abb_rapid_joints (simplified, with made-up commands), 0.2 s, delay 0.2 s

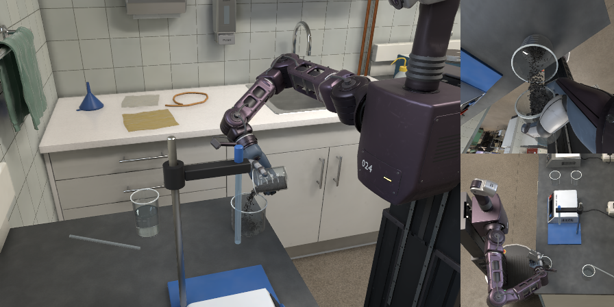R joints 61 95 -86 123 -44 65 -76, 274 -203 1048, -3 100 -4, -30 -4 -95, 47, tips 14 8 104, 18 66 105, 3 70 106, -11 71 102, -23 67 92. Torso joints 743. Camera 678 544 1546, -34 -83 -44, -93 38 0
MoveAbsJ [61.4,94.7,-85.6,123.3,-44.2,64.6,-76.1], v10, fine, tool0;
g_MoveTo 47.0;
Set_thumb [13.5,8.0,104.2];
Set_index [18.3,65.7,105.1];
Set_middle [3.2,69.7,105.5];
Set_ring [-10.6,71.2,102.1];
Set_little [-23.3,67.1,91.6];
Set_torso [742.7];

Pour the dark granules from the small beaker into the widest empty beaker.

MoveAbsJ [60.3,93.9,-86.6,120.8,-39.2,64.7,-75.4], v50, fine, tool0;
g_MoveTo 32.3;
Set_thumb [15.2,45.8,94.2];
Set_index [17.5,45.7,101.1];
Set_middle [3.4,56.7,103.2];
Set_ring [-10.5,66.8,102.2];
Set_little [-22.7,65.0,91.8];
